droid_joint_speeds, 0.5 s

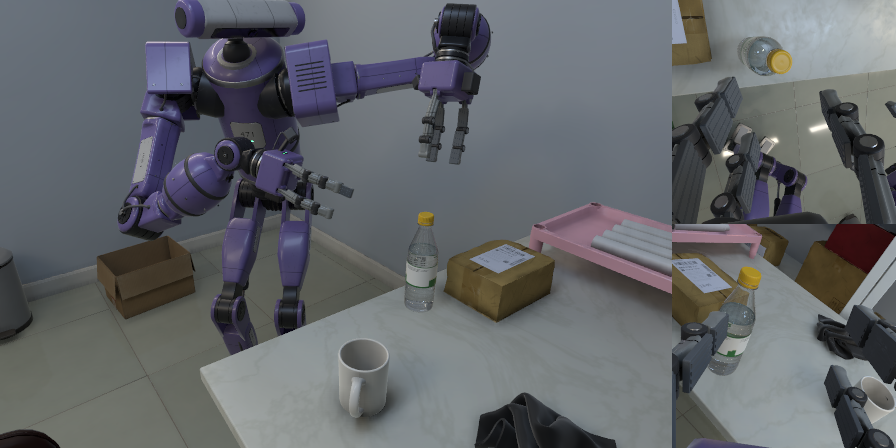R joints 67 16 -43 121 -147 53 -1, 454 300 252, 27 93 -24, 96 -23 18, 88. L joints -40 82 88 113 -73 87 -115, 403 489 335, 33 -12 -93, 74 -58 34, 61. Torso joints 383. Camera 1305 401 569, -91 -11 -41, -12 99 0

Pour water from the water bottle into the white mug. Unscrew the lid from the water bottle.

[-0.09, -0.15, -0.31, -0.63, 0.28, -0.71, -0.30, 0.31, -0.08, 0.44, -0.15, -0.22, -0.07, 0.23, -0.94, 0.53, 0.005]
